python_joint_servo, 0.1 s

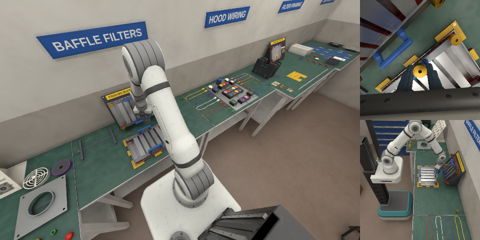R joints 0 36 108 -1 36 -143, 572 -1 115, 0 -1 -100, -59 -81 1, 25. Torso joints 543. Base. Camera -12 107 769, 53 -36 -77, -56 -83 0
arm.servo_j([-0.001, 0.623, 1.890, -0.015, 0.632, -2.496])
arm.gripper.move(0.025)
torso.move(0.543)
base.move(0.000, 0.000, 0.000)

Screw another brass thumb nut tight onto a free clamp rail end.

arm.servo_j([-0.111, 0.612, 1.911, -0.003, 0.622, -2.536])
arm.gripper.move(0.020)
